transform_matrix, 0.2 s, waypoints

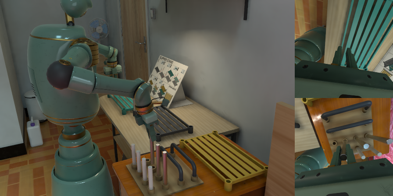R 213 -530 172, 19 -3 -98, -8 -100 1, 15. L 356 281 155, 1 -1 -100, 100 -8 1, 14. Base. Camera -236 -1413 714, 41 84 -35, 89 -46 -5
right matrix: 0.980 -0.076 0.186 0.213 -0.072 -0.997 -0.025 -0.530 0.188 0.011 -0.982 0.172; gripper: 0.015
left matrix: 0.081 0.997 0.008 0.356 0.997 -0.081 -0.006 0.281 -0.005 0.008 -1.000 0.155; gripper: 0.014
base: 0.000 0.000 0.000

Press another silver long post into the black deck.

right matrix: 0.979 -0.067 0.193 0.224 -0.065 -0.998 -0.018 -0.519 0.194 0.005 -0.981 0.213; gripper: 0.000
left matrix: 0.081 0.997 0.008 0.356 0.997 -0.081 -0.006 0.281 -0.006 0.008 -1.000 0.155
